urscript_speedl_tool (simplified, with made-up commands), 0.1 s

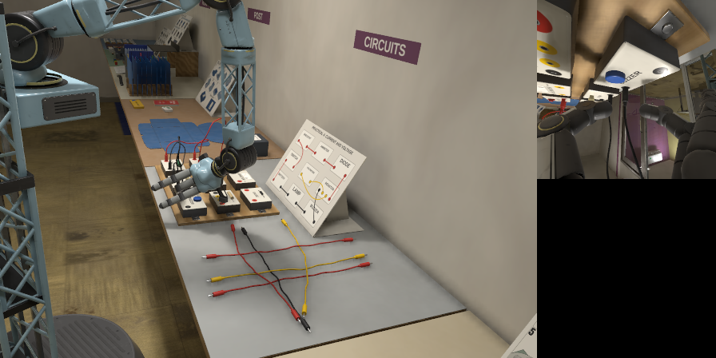R -222 627 1349, -62 62 49, -63 -1 -78, 41, tips 0 -34 159, 30 120 161, 0 30 160, -30 122 159. Base. Camera 712, 3 39 92, 100 -8 0

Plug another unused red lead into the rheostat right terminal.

speedl(in_tool([-0.046, -0.023, -0.070, 0.08, 0.36, -0.08]), a=5)
rq_move(151)
set_thumb([0.000, -0.034, 0.047])
set_index([0.000, 0.000, 0.000])
set_middle([0.000, 0.036, 0.052])
set_ring([0.000, 0.000, 0.000])
set_base([0.000, 0.000, 0.00])
